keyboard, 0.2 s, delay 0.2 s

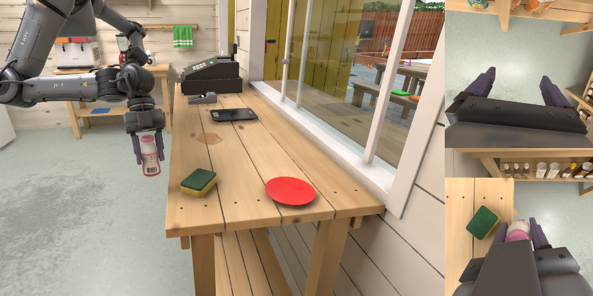R -189 309 595, 16 88 -45, -93 -1 -36, 45. L -413 387 1235, 14 98 -14, -1 -14 -99, 94. Base. Camera 1312, 0 43 90, 100 1 0

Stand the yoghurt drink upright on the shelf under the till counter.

R> a30 f29 s20 e5 x5
